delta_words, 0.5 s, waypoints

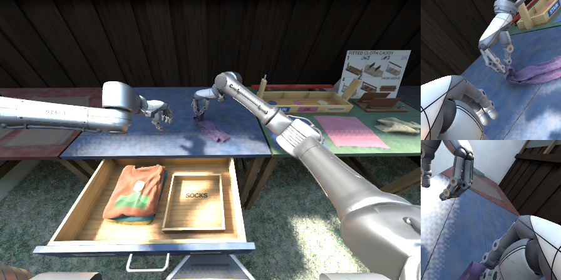R -65 419 619, -25 97 3, -92 -24 32, 0, tips 17 40 135, 26 53 135, 9 55 137, -11 51 131. L -200 394 485, 4 99 10, -36 10 -93, 35, tips 14 -25 135, 25 -76 136, 6 -76 135, -12 -77 132. Base. Head 0 45. Camera 1302, 0 71 70, 100 0 0

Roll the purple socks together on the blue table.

R left 3 down 2 away 2 tipaway 0t504534485i494482491m496487494r500500500 L left 3 down 2 away 2 tipaway 0 open 1t500500500 B543552502 E499500
